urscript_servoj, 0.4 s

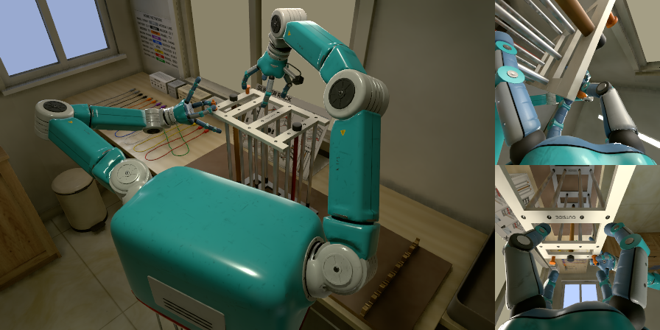R joints 146 24 -108 55 -21 78 116, 429 92 510, 12 36 -92, -47 84 27, 100, tips 0 -57 123, 57 0 123, 0 57 123, -56 0 123. L joints 111 106 -124 124 54 47 -49, 417 271 426, 44 -86 25, 89 45 0, 10, tips 0 10 123, 95 0 109, 0 -13 123, -95 0 109. Torso joints 444. Base. Camera -402 -321 946, 69 40 -61, 48 -88 -3
servoj([2.5492, 0.4125, -1.8935, 0.9643, -0.3598, 1.3540, 2.0276]) # right
rq_move(53) # right
set_thumb([0.000, -0.057, 0.123]) # right
set_index([0.057, 0.000, 0.123]) # right
set_middle([0.000, 0.057, 0.123]) # right
set_ring([-0.056, 0.000, 0.123]) # right
servoj([1.9444, 1.8562, -2.1639, 2.1717, 0.9501, 0.8214, -0.8569]) # left
rq_move(235) # left
set_thumb([0.000, 0.010, 0.123]) # left
set_index([0.095, 0.000, 0.109]) # left
set_middle([0.000, -0.013, 0.123]) # left
set_ring([-0.095, 0.000, 0.109]) # left
set_torso([0.444])
set_base([0.000, 0.000, 0.0000])

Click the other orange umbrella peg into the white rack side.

servoj([2.5495, 0.4131, -1.8935, 0.9653, -0.3598, 1.3536, 2.0277]) # right
set_middle([0.000, 0.056, 0.123]) # right
set_ring([-0.057, 0.000, 0.123]) # right
servoj([1.9657, 1.8794, -2.1388, 2.1702, 0.9242, 0.7970, -0.7966]) # left
rq_move(255) # left
set_thumb([0.000, 0.002, 0.118]) # left
set_index([0.087, 0.000, 0.116]) # left
set_middle([0.000, -0.001, 0.116]) # left
set_ring([-0.087, 0.000, 0.116]) # left
set_base([0.000, 0.000, 0.0002])
